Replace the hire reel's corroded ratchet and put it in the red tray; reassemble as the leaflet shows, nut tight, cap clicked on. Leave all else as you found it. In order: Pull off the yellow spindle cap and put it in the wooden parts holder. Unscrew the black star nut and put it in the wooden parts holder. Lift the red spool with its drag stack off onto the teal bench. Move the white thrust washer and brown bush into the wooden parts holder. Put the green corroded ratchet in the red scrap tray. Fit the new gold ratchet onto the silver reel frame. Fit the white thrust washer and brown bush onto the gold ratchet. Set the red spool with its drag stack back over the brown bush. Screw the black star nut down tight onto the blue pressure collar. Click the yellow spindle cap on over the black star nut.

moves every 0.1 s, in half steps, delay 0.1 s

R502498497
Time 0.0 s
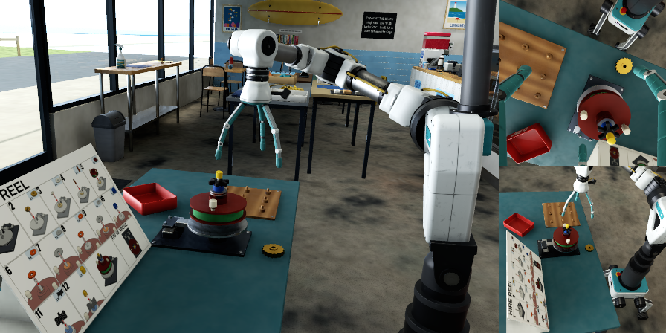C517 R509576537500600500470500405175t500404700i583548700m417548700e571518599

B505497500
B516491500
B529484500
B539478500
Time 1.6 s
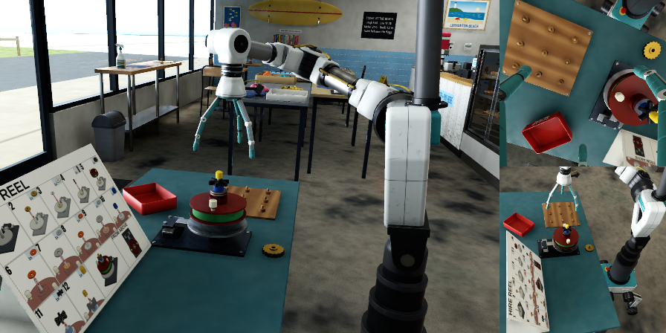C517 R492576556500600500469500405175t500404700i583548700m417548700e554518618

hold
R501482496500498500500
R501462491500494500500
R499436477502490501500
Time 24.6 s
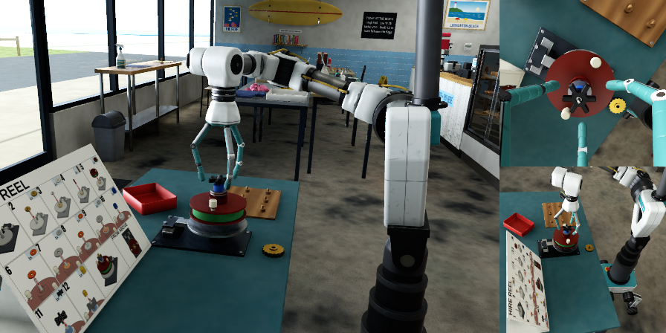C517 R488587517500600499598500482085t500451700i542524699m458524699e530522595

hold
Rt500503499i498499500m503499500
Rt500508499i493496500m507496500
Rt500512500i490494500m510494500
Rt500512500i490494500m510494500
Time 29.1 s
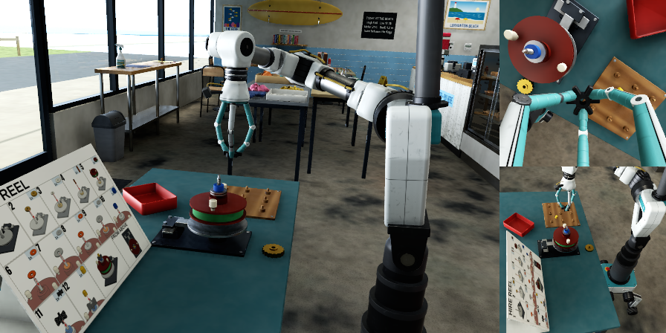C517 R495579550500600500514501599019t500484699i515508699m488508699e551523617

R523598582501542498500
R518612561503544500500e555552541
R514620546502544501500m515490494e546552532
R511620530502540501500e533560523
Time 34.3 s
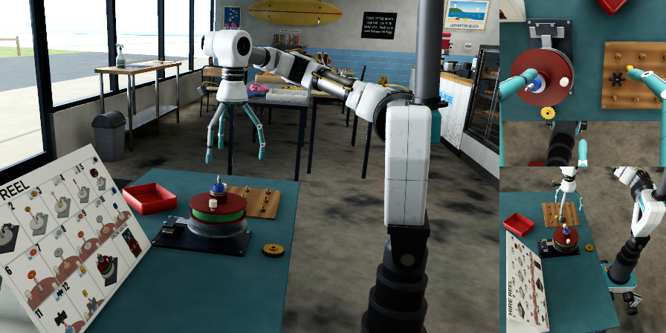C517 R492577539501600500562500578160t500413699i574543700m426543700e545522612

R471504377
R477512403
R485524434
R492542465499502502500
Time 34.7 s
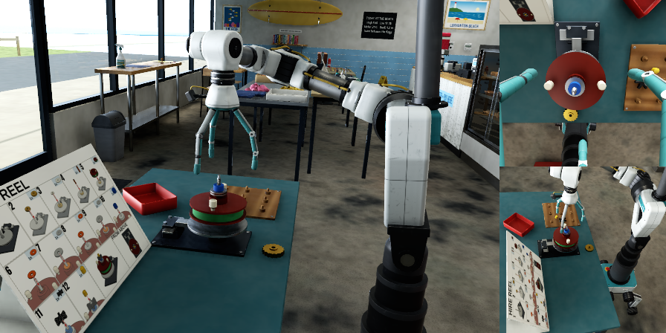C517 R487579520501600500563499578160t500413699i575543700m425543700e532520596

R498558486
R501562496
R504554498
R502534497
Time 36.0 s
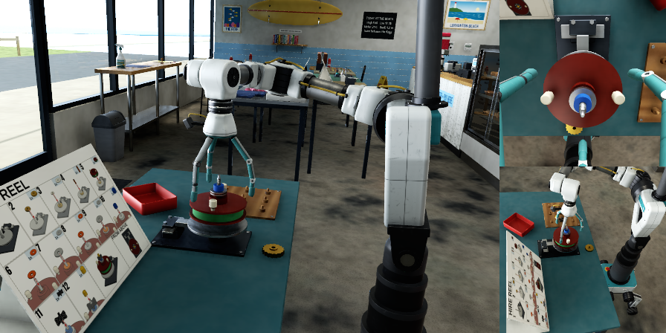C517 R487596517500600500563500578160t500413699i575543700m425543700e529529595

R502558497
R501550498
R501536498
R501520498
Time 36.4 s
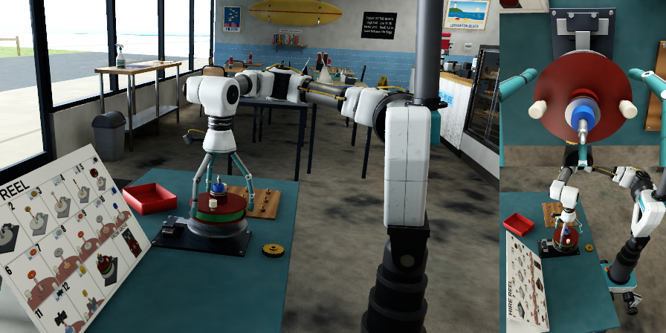C517 R487606517500600500563500578160t500413699i575543700m425543700e528533595

hold
hold
Rt500503500i498498500m502499500
Rt500509500i493496500m507496500
Rt500512500i490494500m510494500
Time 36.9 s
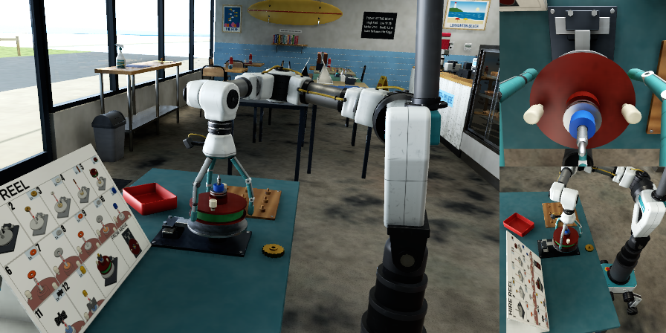C517 R487608517500600500563500578156t500416700i573542700m427542700e528534596

Rt500512500i490494500m509494500
Rt500499500i490494500m503498500
Rt500502500i498499500
Rt500519502i480488502m523487502
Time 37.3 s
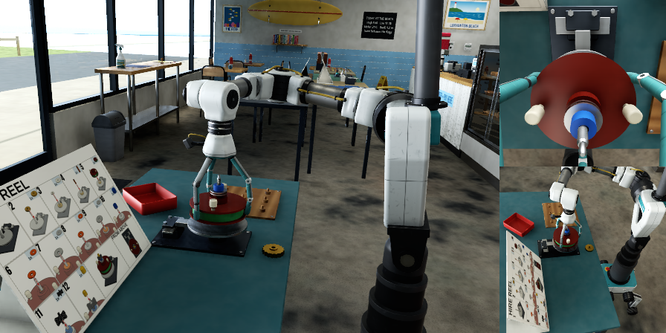C517 R487608517500600500563500578139t500423699i564537699m433538699e528534596

Rt500539500i460477499m545475499
Rt500550498i442467493m560465493
hold
Rt500545498i442466493
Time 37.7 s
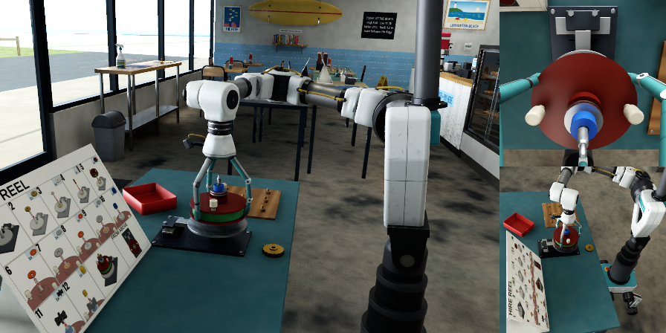C517 R487608517500600500563500578133t500428699i563536699m437538699e528534596

Ri442467493m557465494
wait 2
R503482500
R503468500
R503442500
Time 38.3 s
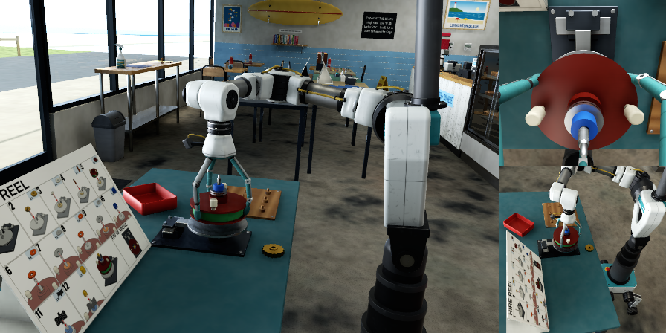C517 R487607517500600500563500578133t500428699i562536699m436538699e528534596

R503422500
R503398500
R503380500
R503376500
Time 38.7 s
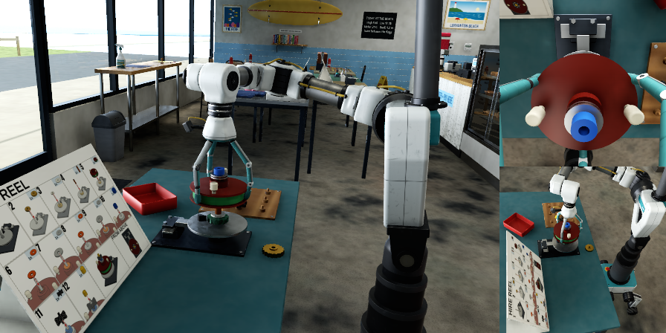C517 R487594517500600500563500578132t500428699i562537699m436538699e529529595

R503384495
R503400485
R502414472
R503430446
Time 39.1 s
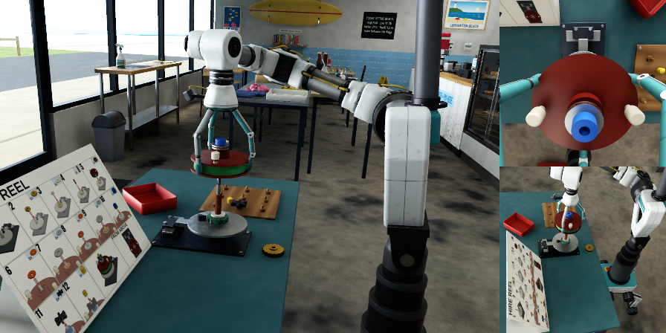C517 R487576516500600499563500578132t500429699i562537699m436538699e530520593

R506444421
R507460393
R510472375
R509488369
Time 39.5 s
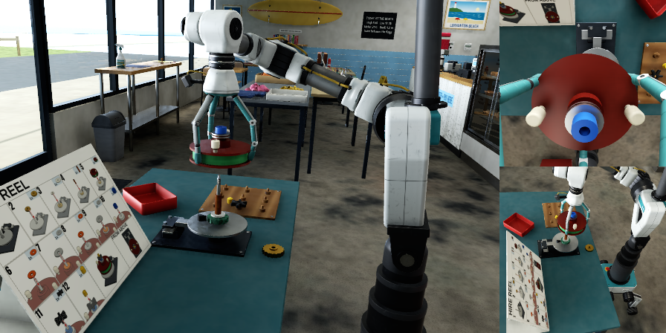C517 R488567502500600500563500578132t500429699i562537699m436538699e526513583

R509502372e469488398
R508524384i442468493m558465494e473502410
R507546395e475516421
R507576410
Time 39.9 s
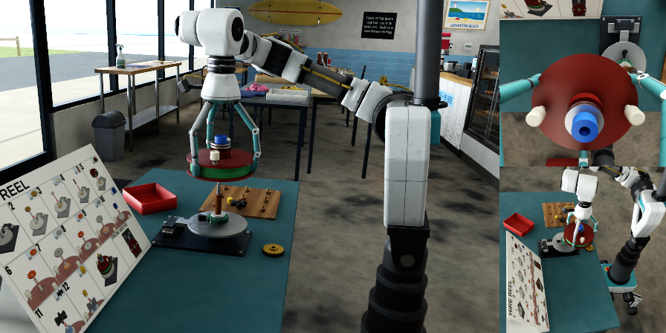C517 R489569481500600500563500578132t500429699i562537699m436538699e520511564

R507598424
R505614440
R506622453
R505628465
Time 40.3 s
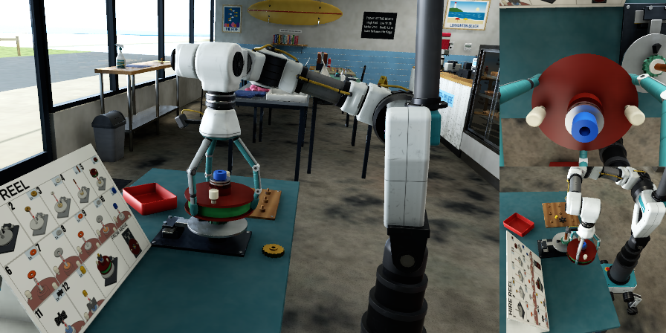C517 R490587468500600500563500578132t500429699i562537699m436538699e516518554

R504630473
R503628482
R502622490
R502608494
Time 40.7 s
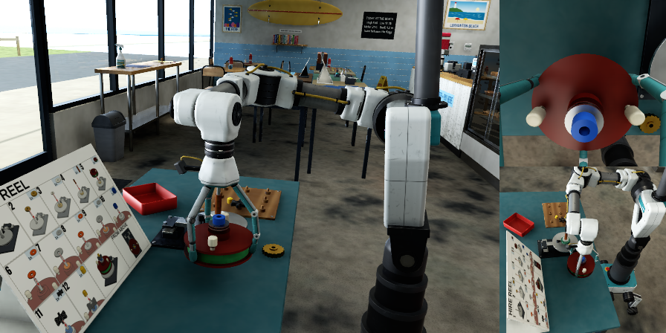C517 R490610464500600500563500578132t500429699i562538699m436538699e513530550

R503592495
R502568497
R504546498
R501522498t500543498i441468493m558466494
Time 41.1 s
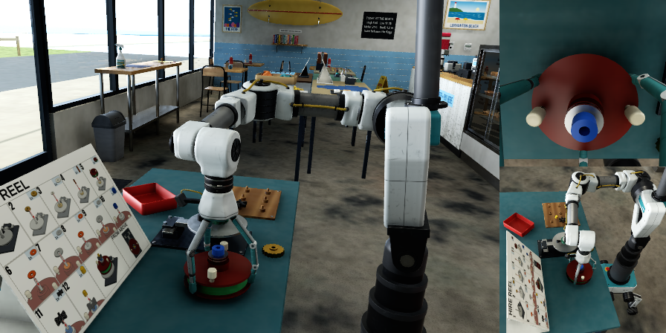C517 R490626463500600500563500578132t500429699i562538699m436538699e512540549

R503508500
hold
hold
R501500498t500521501i470484501m530483502
Rt500501500i500500501m500500501
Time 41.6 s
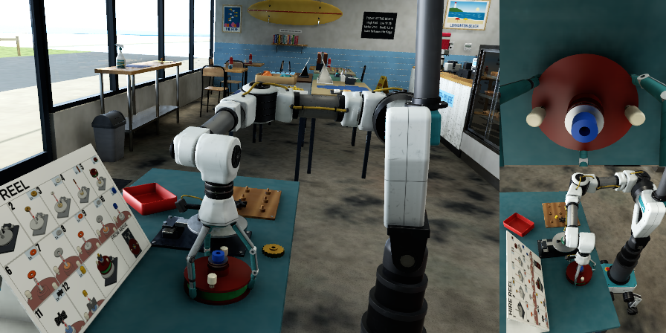C517 R490629463500600500563500578132t500430699i562538699m436539699e512542549

R501500498500500500500t500499500i501500500m499500500
Rt500499500i501500500m499500500
Rt500499500i501500500m500499500
Rt500498501m499500501
Rt500490501i506503501m494502501
Rt500485500i513505500m487505500
Rt500490500i512505500
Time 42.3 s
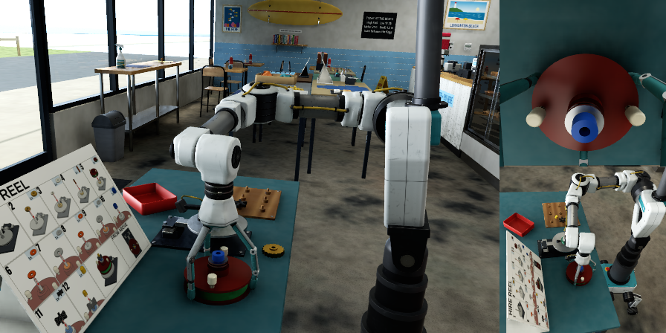C517 R490629463500600500563500578145t500423699i567541699m431542699e512542548

Ri503501500m497501500
R503488500i498499500m503498500
R503472500t500501500i497498500m505498500
R501444498
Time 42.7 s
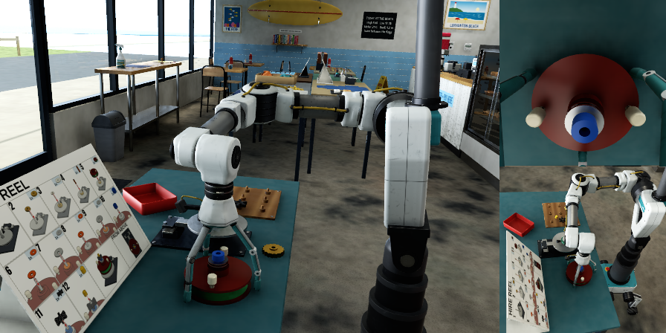C517 R490629463500600500563500578164t500413699i576544699m422545699e512542549

R501416498
R501390498
R503372500
R500362503t500506500i494497500m505496500
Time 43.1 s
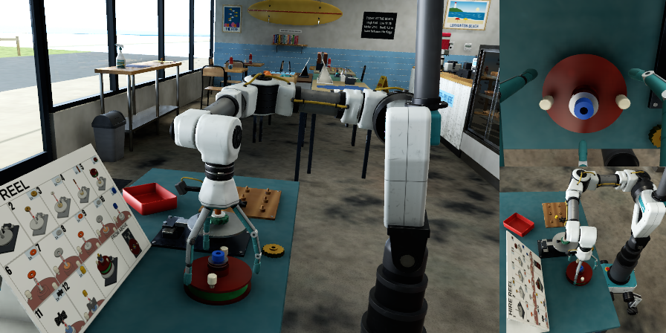C517 R490616463500600500563500578160t500414699i575543699m425544699e512535549

R500360510t500512500i490494500m510494500
R499364522t500513500i489494500m511493500
R500368539t500512500i489494500m511494500
R499380560t500513500i489493500m511494500
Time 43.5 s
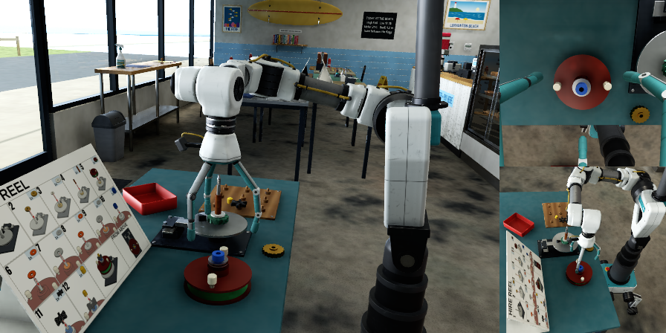C517 R490592465500600500563500578138t500425699i566538699m435538699e514523551

R497396584t500513500i489493500m511494500
R497422605t500512500i489493500m511493500e530464587
R496450621t500512500i489494500m511493500
R496476631t500512500i489494500m511494500
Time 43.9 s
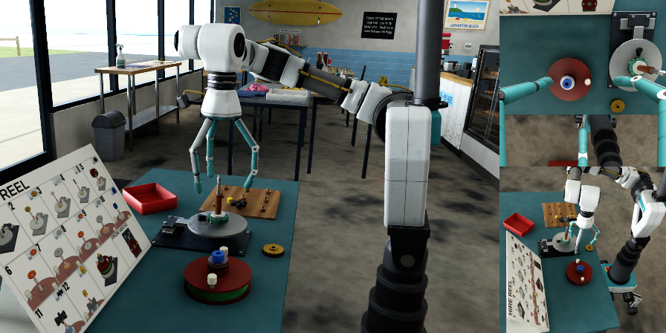C517 R489573481500600499563501578101t500443699i550528699m450529699e520513567

R494494635t500512500i489494500m511494500
R493506632t500512500i489494500m511494500
R494516623t500512500i490494500m510494500
R496526600t500512500i490494500m510494500
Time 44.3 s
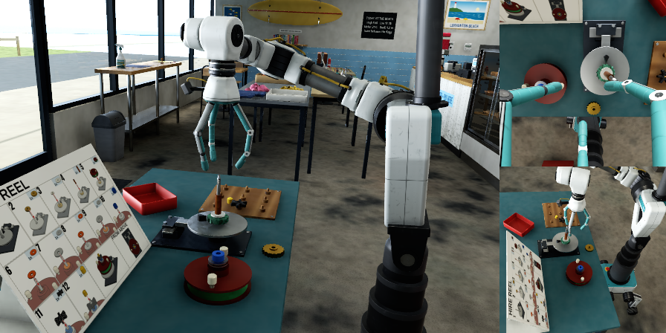C517 R488571502499600499563501578073t500458699i538522699m463522699e525514582

R497534567t500512500i490494500m510494500
R499530533t500503499i496498499m504498499
R500518510t500516496i480488495m520488495
R502504501t500502500i497499500m502499500
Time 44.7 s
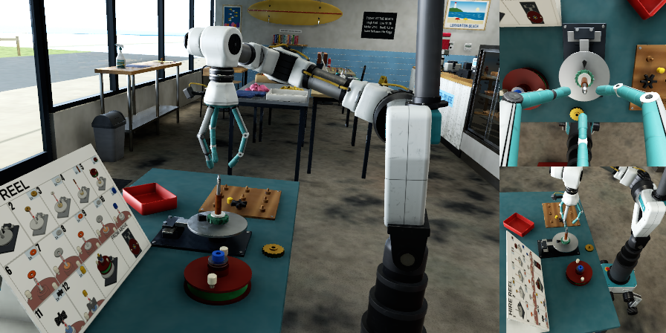C517 R487577517500600499563500578046t500472699i526515699m474515699e530519593

Rt500508499i490494498m510494498
Rt500494502i507504503m493504503
hold
R501506496500504500500
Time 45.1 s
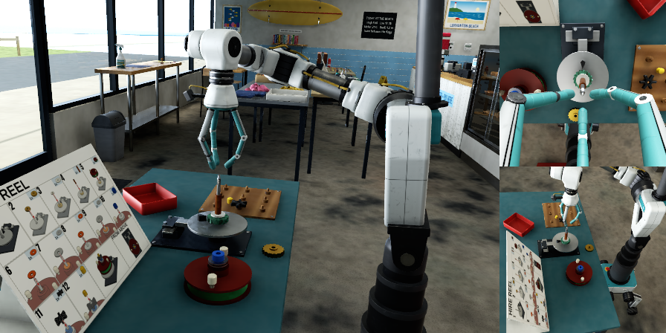C517 R487577517500600500563500578028t500479698i517510697m483510697e530519593

R502518497500514500500
R502540497500518500500
R501558498500518500500
R501578498500512500500
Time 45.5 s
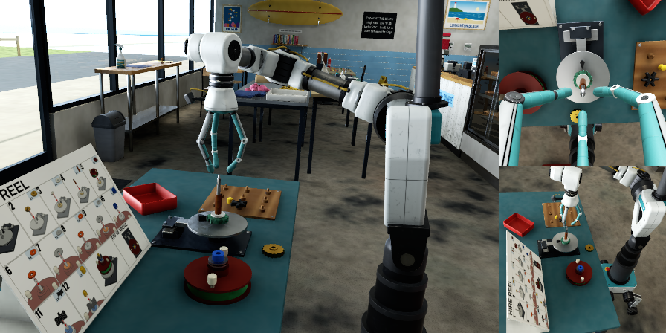C517 R487580517500600500568500574039t500474699i523513700m477513699e530521594

R501594498
R501600498e496546509
R502600497
R502584497
